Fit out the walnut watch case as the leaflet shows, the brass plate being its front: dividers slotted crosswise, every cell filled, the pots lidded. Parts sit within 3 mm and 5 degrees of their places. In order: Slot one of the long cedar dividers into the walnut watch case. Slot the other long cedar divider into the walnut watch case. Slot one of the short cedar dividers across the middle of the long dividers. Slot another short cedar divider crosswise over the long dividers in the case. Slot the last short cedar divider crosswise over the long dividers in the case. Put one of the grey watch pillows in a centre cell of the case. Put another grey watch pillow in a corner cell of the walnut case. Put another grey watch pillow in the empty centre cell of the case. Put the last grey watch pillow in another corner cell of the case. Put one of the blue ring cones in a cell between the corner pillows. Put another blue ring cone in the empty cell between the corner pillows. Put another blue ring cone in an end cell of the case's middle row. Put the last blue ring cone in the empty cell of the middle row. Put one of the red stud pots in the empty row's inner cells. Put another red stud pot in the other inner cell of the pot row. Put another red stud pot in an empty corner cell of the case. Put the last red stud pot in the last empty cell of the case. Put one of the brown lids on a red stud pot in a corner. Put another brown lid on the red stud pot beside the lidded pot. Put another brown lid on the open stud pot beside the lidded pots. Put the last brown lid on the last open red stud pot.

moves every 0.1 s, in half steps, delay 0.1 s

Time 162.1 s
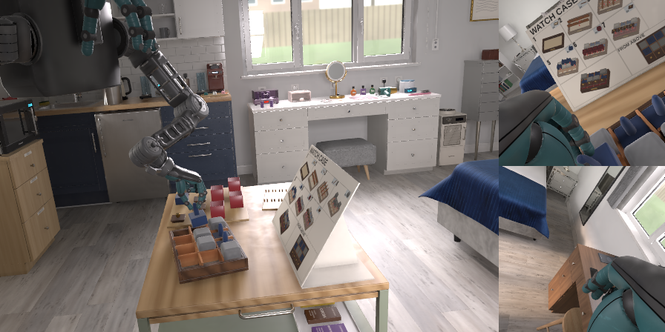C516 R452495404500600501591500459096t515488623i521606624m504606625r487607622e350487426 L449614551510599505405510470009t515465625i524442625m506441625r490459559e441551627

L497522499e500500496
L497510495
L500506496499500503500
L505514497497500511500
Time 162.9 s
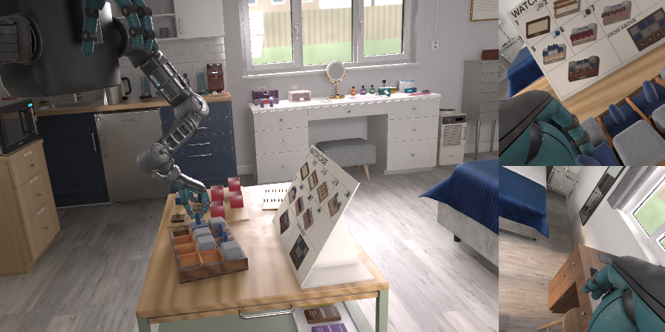C516 R452495404500600501591500459096t515488623i521606624m504606625r487607622e350487426 L450622551501600501405502470009t515465625i524442625m506441625r490459559e441550629

hold
hold
L501510502501500502500
L504520503500502504500
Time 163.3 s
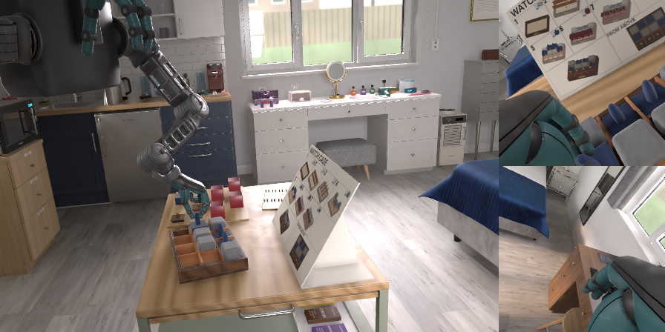C516 R452495404500600501591500459096t515488623i521606624m504606625r487607622e350487426 L450622551501600500405501470009t515465625i524442625m506441625r490459559e441550629

L503526501
L503524501
L500518500t499493498
L500510500
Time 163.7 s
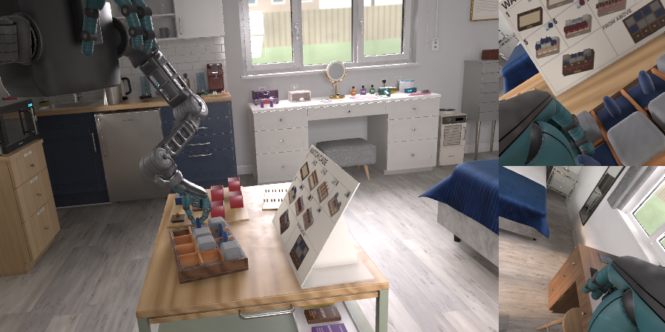C516 R452495404500600501591500459096t515488623i521606624m504606625r487607622e350487426 L450627551499600501404499471009t515465625i524442625m506441625r490459559e440551629

hold
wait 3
Lt500495499i500502500m500503499
Lt500498500i500501500m500501500
Lt500501500i500499500m500499500
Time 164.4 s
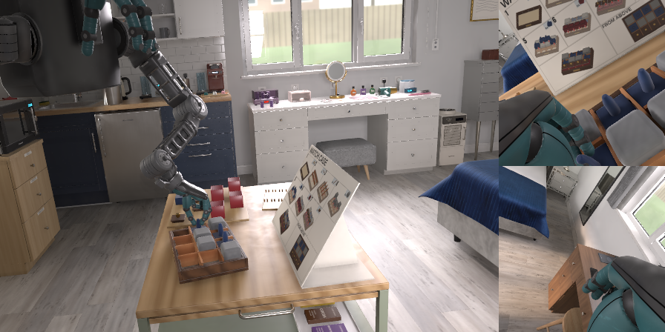C516 R452495404500600501591500459096t515488623i521606624m504606625r487607622e350487426 L450627551499600500404500471009t515465625i524442626m506440625r490459559e440551629

Lt500503500i500497500m500497500
Lt500505500i500495500m500495500
Lt500506500i500493500m500494500r500501503
Lm500496500r500501505
